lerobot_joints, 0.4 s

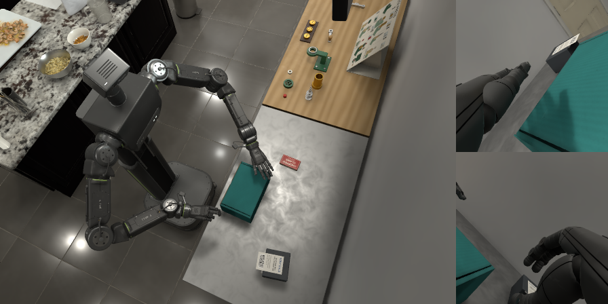R joints 34 64 -75 119 -39 -39 102, 500 -193 189, 58 18 -79, 76 24 61, 34, tips 13 16 105, 20 62 105, 5 63 105, -9 34 56, -18 33 51. L joints 46 38 -73 80 62 -13 0, 596 98 119, 27 -30 -92, -72 57 -40, 25, tips 47 -87 62, 22 -120 81, 3 -129 85, -15 -122 82, -33 -104 71. Torso joints 914. Base. Camera 801 -444 1549, -24 36 -90, 91 40 -9
{"right_j1.pos": 34.1, "right_j2.pos": 64.3, "right_j3.pos": -75.2, "right_j4.pos": 118.5, "right_j5.pos": -38.6, "right_j6.pos": -38.8, "right_j7.pos": 102.4, "right_grip.pos": 42, "right_thumb_x.pos": 12.8, "right_thumb_y.pos": 15.8, "right_thumb_z.pos": 104.5, "right_index_x.pos": 19.8, "right_index_y.pos": 62.2, "right_index_z.pos": 105.4, "right_middle_x.pos": 5.3, "right_middle_y.pos": 63.0, "right_middle_z.pos": 105.1, "right_ring_x.pos": -8.6, "right_ring_y.pos": 33.6, "right_ring_z.pos": 55.5, "right_little_x.pos": -18.2, "right_little_y.pos": 32.6, "right_little_z.pos": 50.6, "left_j1.pos": 46.1, "left_j2.pos": 38.3, "left_j3.pos": -72.6, "left_j4.pos": 79.9, "left_j5.pos": 62.2, "left_j6.pos": -12.7, "left_j7.pos": -0.3, "left_grip.pos": 31, "left_thumb_x.pos": 46.9, "left_thumb_y.pos": -87.2, "left_thumb_z.pos": 62.4, "left_index_x.pos": 22.4, "left_index_y.pos": -120.4, "left_index_z.pos": 81.3, "left_middle_x.pos": 3.2, "left_middle_y.pos": -128.6, "left_middle_z.pos": 85.2, "left_ring_x.pos": -15.0, "left_ring_y.pos": -121.6, "left_ring_z.pos": 82.0, "left_little_x.pos": -33.4, "left_little_y.pos": -104.3, "left_little_z.pos": 70.5, "t1.pos": 913.9, "forward.pos": 0.0, "left.pos": 0.0, "turn_left.pos": 0.0}

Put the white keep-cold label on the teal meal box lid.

{"right_j1.pos": 35.5, "right_j2.pos": 63.6, "right_j3.pos": -64.6, "right_j4.pos": 107.3, "right_j5.pos": -54.9, "right_j6.pos": -32.2, "right_j7.pos": 120.1, "right_grip.pos": 34, "right_thumb_x.pos": 13.3, "right_thumb_y.pos": 21.4, "right_thumb_z.pos": 103.5, "right_index_x.pos": 19.8, "right_index_y.pos": 58.1, "right_index_z.pos": 104.9, "right_middle_x.pos": 5.3, "right_middle_y.pos": 59.4, "right_middle_z.pos": 104.6, "right_ring_x.pos": -8.6, "right_ring_y.pos": 33.7, "right_ring_z.pos": 55.3, "right_little_x.pos": -18.0, "right_little_y.pos": 32.6, "right_little_z.pos": 49.6, "left_j1.pos": 46.2, "left_j2.pos": 38.2, "left_j3.pos": -72.7, "left_j4.pos": 79.8, "left_j5.pos": 62.3, "left_j6.pos": -12.8, "left_j7.pos": -0.4, "left_grip.pos": 31, "left_thumb_x.pos": 47.1, "left_thumb_y.pos": -87.4, "left_thumb_z.pos": 62.8, "left_index_x.pos": 22.4, "left_index_y.pos": -120.3, "left_index_z.pos": 81.4, "left_middle_x.pos": 3.2, "left_middle_y.pos": -128.6, "left_middle_z.pos": 85.2, "left_ring_x.pos": -15.3, "left_ring_y.pos": -121.2, "left_ring_z.pos": 82.0, "left_little_x.pos": -33.6, "left_little_y.pos": -104.3, "left_little_z.pos": 70.7, "t1.pos": 913.6, "forward.pos": 0.0, "left.pos": 0.0, "turn_left.pos": 0.0}
